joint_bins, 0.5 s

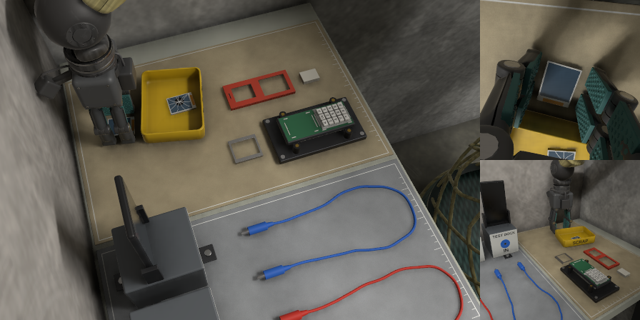R joints 98 -7 17 50 -22 -49 17, 950 -9 19, 1 0 -100, 11 -99 0, 47. Torso joints 715. Base. Camera 747 419 656, 1 -49 -87, -100 0 -1

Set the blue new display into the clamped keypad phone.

119 126 128 109 129 118 124 108 128 128 128 128
